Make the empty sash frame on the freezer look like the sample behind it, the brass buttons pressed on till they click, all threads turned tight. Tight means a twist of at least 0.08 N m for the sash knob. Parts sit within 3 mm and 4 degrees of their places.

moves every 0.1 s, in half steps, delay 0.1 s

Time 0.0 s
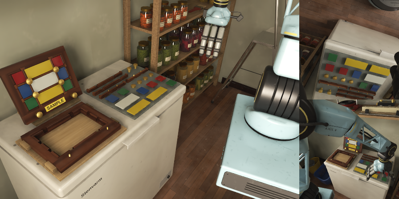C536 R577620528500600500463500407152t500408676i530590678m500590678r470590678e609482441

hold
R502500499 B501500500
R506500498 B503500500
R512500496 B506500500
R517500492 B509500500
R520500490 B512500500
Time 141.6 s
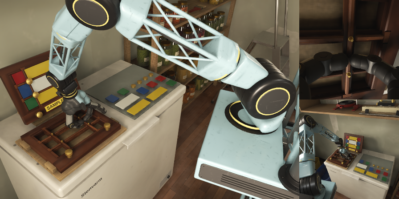C536 R433691471515597519560476577002t500486658i530595676m500511662r470596676e474538400

R506464511t500498500
R518450534500500503500t500495500m500504500
R530446560495500504500t500493500i500515492m500508499r500514492
R543454588490500507500t500490500i500520489m500510499r500519489
R548468604487500510500t500489500i500520488m500511499r500520488
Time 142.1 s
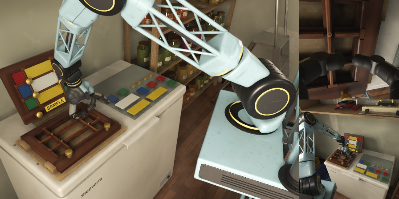C536 R439681482512598517560479577016t500479658i530607670m500519661r470607670e479529409

R555482609487500510500t500488501i500515489m500511500r500516489
R555492609489502508500t500488500i500511491m500511500r500510492
R553500608489502508500t500490501m500509499r500506495e531494612
R551508607489500508500t500494501r500503497e533504613
R549520601489500508500t500498500i500502498m500503500r500504496e530512610
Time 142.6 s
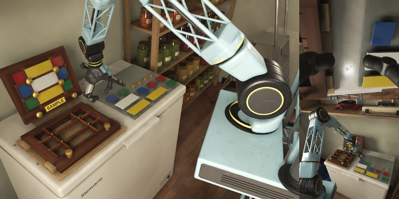C536 R453680511504600506561493579047t500464658i530623658m500533660r470622659e488524438

R546530591490500507500r500503497
R534538565494500505500r500504496
R519538538
R505526514
hold
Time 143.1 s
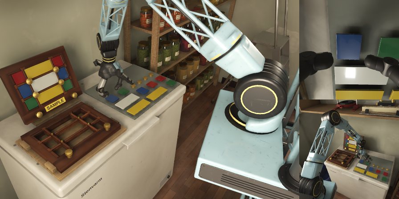C536 R459687523502600501561498579047t500464658i530624657m500534660r470622660e491530455

hold
hold
hold
R500510497
R502520496
R502532496
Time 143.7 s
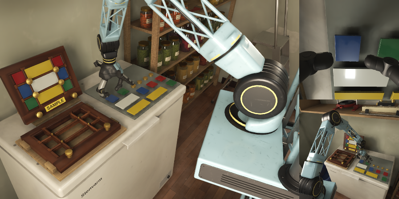C536 R459689523502600502562497579047t500464658i530624657m500534660r470622660e490531455

R502534499
R502530499
R500520500501500502500
R500508500
hold
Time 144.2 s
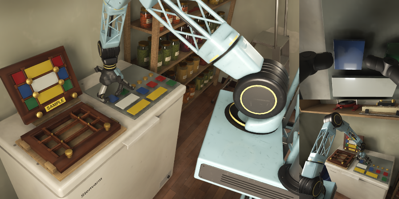C536 R459695523501600502561497579047t500464658i530624657m500534660r470622660e489535457

hold
Rm500498500r500503497
Rt500504500m500495500
R500500500502500499500m500495500
Rm500495500
R500500500502500499500t500504500m500495500
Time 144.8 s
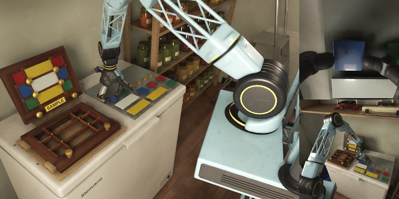C536 R459695523501600503561497579040t500467658i530624657m500530660r470621660e488535457

R502498499502500499500t500502500m500497499
R502498499503500498500t500504499i500496503m500494498r500501499
R499498498t500505498i500494505m500493497r500499500
R499496498t500506498i500494505m500492497r500498502
R500494500502500499500i500495504m500491496r500498501
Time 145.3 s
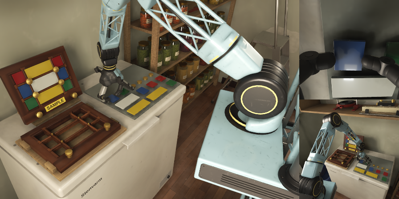C536 R459695523503600505561495579039t500467658i530620660m500529661r470618663e487535455

R500490500t500507497i500494505m500490496r500499500
R499486498502500499500i500493505r500499500
R500482500t500508497i500492505m500489495r500501499
R501478502i500492505m500488495r500503498
Rt500509496i500493504m500487494r500503498
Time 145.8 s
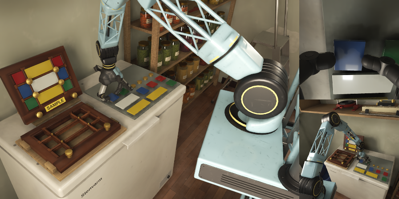C536 R459691523503600506561493579039t500467659i530609668m500529661r470610669e488533453

hold
R499500498t500510496i500494504m500485494r500499500
hold
Ri500494503m500484493r500498501
Rt500511495i500495503m500483492r500493504
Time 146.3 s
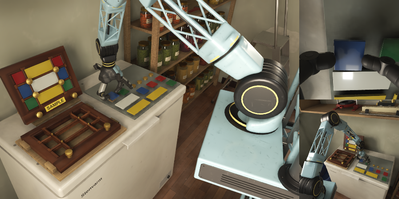C536 R459690523503600506561493579039t500467659i530601673m500529661r470610668e488532452

R500498500i500495502r500492505
R498480497i500496502r500492505
R494460489r500493504
R482444463
R470442433499500498500
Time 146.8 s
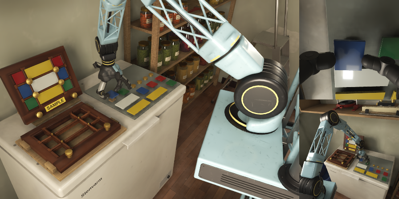C536 R458684520503600506562494579039t500467659i530596676m500529661r470600674e489528448

R454454402497500500500
R446472385
R444490379496500501500
R445504381
R449520388496500501500
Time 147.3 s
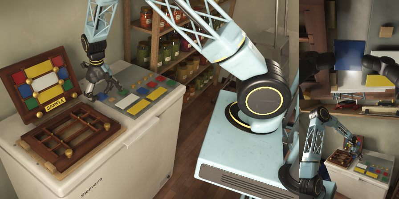C536 R445678492503600504562496579039t500467659i530595676m500529661r470599675e488521429

R455532401
R468540431
R484540462
R495526486498500501500
hold
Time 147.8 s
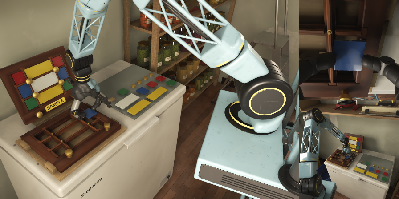C536 R438686477503600502562496579039t500467659i530595676m500529661r470599675e483526422

hold
hold
hold
R501506502
R501514502501498502500
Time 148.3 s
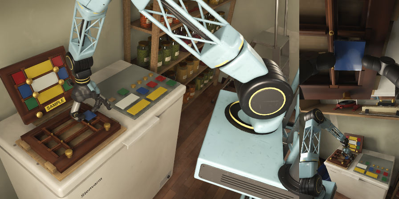C536 R438686477502600502562497579039t500467659i530595676m500529661r470599675e483526422

R501516502
R500512500
R500508500
R500506500
R500504500
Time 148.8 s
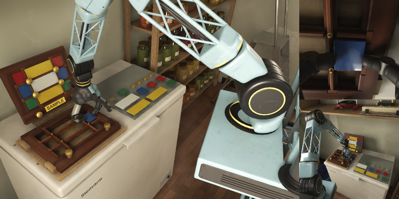C536 R438690477502600502561497579039t500467659i530595676m500529661r470599675e482527423

R500502500
R500502500
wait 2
Rt500506498m500491497
R500498500t500501500m500499500
Rt500499500m500501500
R503494500
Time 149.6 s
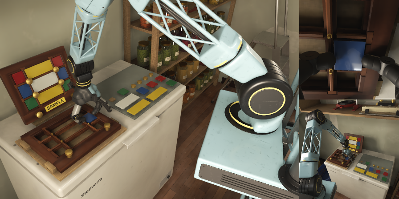C536 R438690477501600502561497579039t500467659i530595676m500530661r470599675e482528424

R509480506t500498500m500502500
R518464514t500496500i500512494m500504500r500511494
R540458537i500519489r500516490
R566460558t500498499i500519488m500503499r500515491
R588468577i500516489r500511492
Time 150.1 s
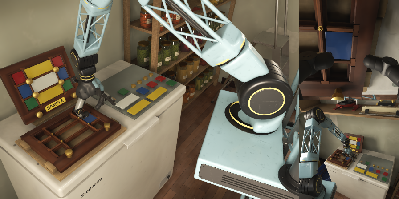C536 R448681485501600503561497579047t500464658i530614665m500534660r470614666e487521427

R597474585i500512491r500511491
R601484587i500508494r500509493
R599488588
R601492587i500502498r500503497
R601492587
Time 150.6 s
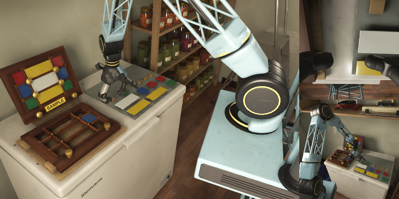C536 R470678505501600502561497579047t500464658i530623658m500534660r470623659e499514444

R601494587500500500500i500502498r500503497
R601496587i500503497
R602500589
R601500587r500504496
R601502587
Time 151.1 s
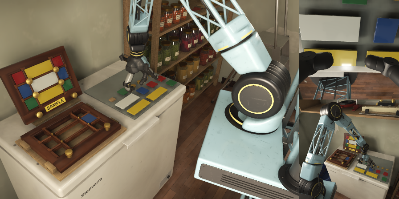C536 R496677527501600502561498579047t500464658i530622659m500534660r470622659e511513462

R599504588
R601508587r500503498
R599508588500500500500
R601510587
R598514587
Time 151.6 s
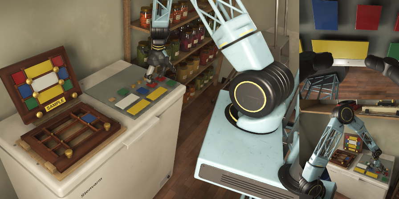C536 R521679550501600502561498580047t500464658i530622659m500534660r470624657e524517480

R593524580
R581528572
R561534552
R537532532
R517522512
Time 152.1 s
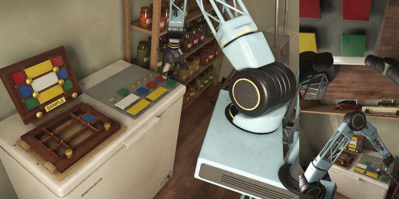C536 R539686565501600501561498580047t500464658i530622659m500534660r470625657e534525494

hold
hold
hold
hold
R498510501
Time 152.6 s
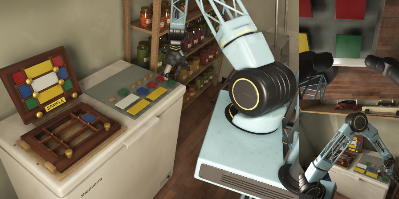C536 R539687566501600502561498580047t500464658i530622659m500534660r470625657e534526495

R497522502
R497534502
R498534501502500499500
R499530498
R499520498
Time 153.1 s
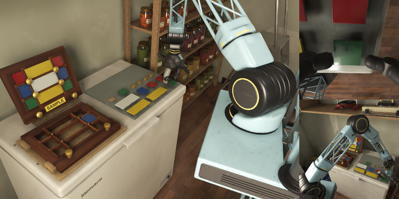C536 R539695566502600502560497580047t500464658i530622659m500534660r470625657e533531498

R500510500
hold
R499500498
hold
hold
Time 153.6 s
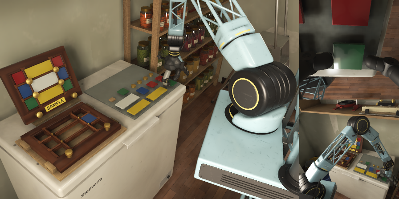C536 R539696566502600503561497580047t500464658i530622659m500534660r470625657e533532498

Rt500502500i500503497m500497500
Rt500504500m500495500
Rm500495500
R500500500502500499500t500503500i500503497m500495500
Rm500498499
R500498500503500498500t500504499i500501499m500495498r500496503
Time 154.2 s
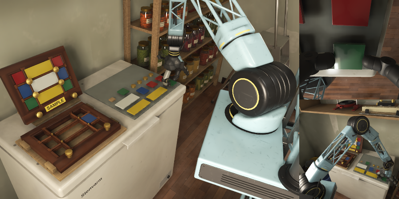C536 R539695566502600503560496580040t500467658i530621660m500530660r470624657e532531498

R500498500t500505499i500499500r500494505
R500496500r500494505
R500496500502500499500i500499500m500494498r500495504
R500494500t500505498i500501499m500493498r500494505
R499492498502500499500i500502498m500492497r500494505
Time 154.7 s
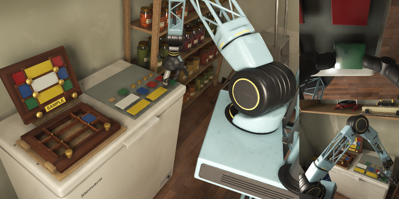C536 R539695566504600505560494579039t500467658i530614666m500530660r470617663e531531497

R500486500502500499500t500506498i500502498m500491497r500493505
R500482500
R500478500t500507497i500503498m500489496r500496502
R500484500t500508497i500503498r500495503
Rm500488495r500495503
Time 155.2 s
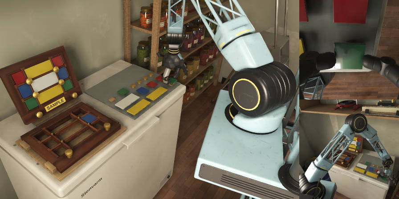C536 R539691566504600506560493579039t500468658i530612667m500530660r470608669e531528495

Rt500509497i500500499m500487495r500495503
Rt500509496i500499501m500486494r500495503
Rt500510496i500498501m500485494r500495502
R498490494i500494504m500484494r500495502
R492474489502500499500m500484493r500496502
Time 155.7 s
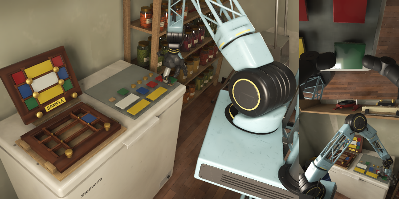C536 R539690566504600506560493579039t500468659i530609669m500530660r470600674e531528494

R477460472t500511495i500494504m500483493r500496502
R453454448i500495503
R434460425
R421468412497500500500r500498501
R415478404i500498501
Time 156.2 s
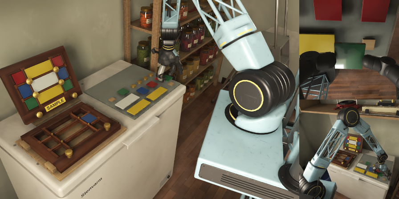C536 R527681552504600506561492579039t500468659i530603673m500530660r470596675e524518480

R412484403
R411488402i500497501r500499501
R411490402498500501500
R412492403i500497501
R412494403496502501500i500496502
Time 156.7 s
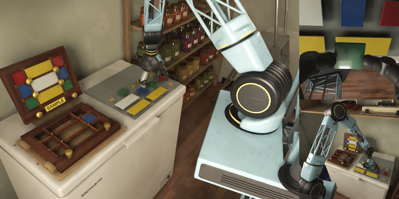C536 R505678527504600506561493579039t500468659i530599674m500530660r470595676e513512461

R411496402
R411500402i500496502
R411502402498500501500
R412502403
R412504403
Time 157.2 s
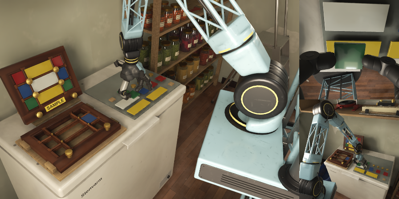C536 R480677500503600504562495579039t500468659i530595677m500530660r470595676e502511443

R414506402498500501500
R413510401497500502500
R412512403
R416516408
R419522413
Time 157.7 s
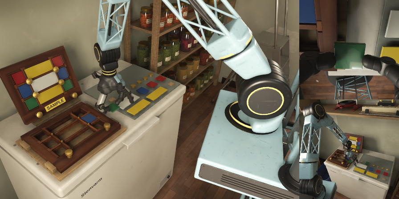C536 R460680478503600503562496579039t500468659i530595677m500530660r470595676e493514425

R437528430498500501500
R457532452
R479526476
R491514492
hold
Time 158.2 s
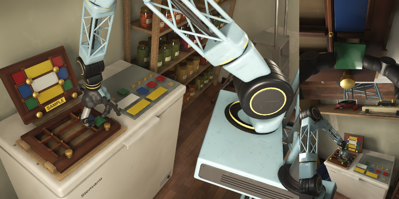C536 R450686467503600502562497579039t500468659i530595677m500530660r470595676e487519418

hold
hold
hold
R500504500
R498510501501498502500
R498514501
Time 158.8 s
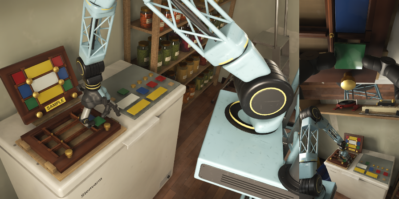C536 R450687467502600502561497579039t500468659i530595677m500530660r470595676e487520419

R500514500
R500510500
R500506500
R501504502
hold
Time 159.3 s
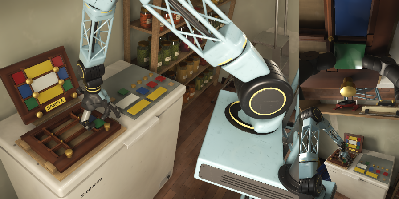C536 R450690467501600502561497579039t500468659i530595677m500530660r470595676e486521420

hold
R500500500
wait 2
R500498500t500506498m500491497
Rt500500501m500499500
R500496500t500499500m500501500
R501492502
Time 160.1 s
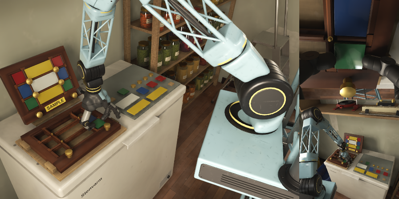C536 R450690467501600502561497579039t500468659i530595677m500530661r470595676e486521420

R506480508t500498500i500502499m500502500r500502499
R513468518500498500500t500496500i500516491m500504500r500516492
R531460544500492500500t500497499i500517491r500522487
R548462571500484500500i500516490r500520487
R564468595500472500500i500514490r500511491
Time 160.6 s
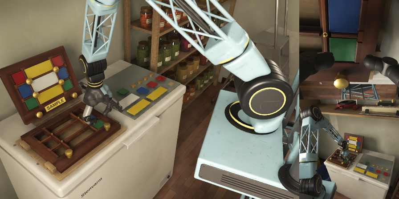C536 R454683473501600503558497581046t500464658i530610669m500534661r470612667e492515425

R570476603497460500500i500512491r500509493
R571482604499452498500i500509492r500509492
R571486607500450500500i500505496
R569490606500450500500i500503497r500505496
R571492604500452500500i500505496r500504496
